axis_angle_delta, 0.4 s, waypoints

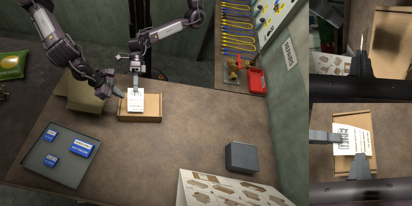R 577 -159 199, 10 56 -82, 98 -19 -1, 0. L 534 -94 170, 87 -16 -47, -46 9 -88, 0. Base. Camera 992 -100 857, -47 10 -87, 16 99 3

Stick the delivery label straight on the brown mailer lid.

right position: 0.9 1.5 -2.6; rotation: 0.18 0.00 0.98 0.6
left position: -0.3 -0.1 -2.5; rotation: -0.06 0.18 0.98 0.8
base: 0.0 0.0 0.0
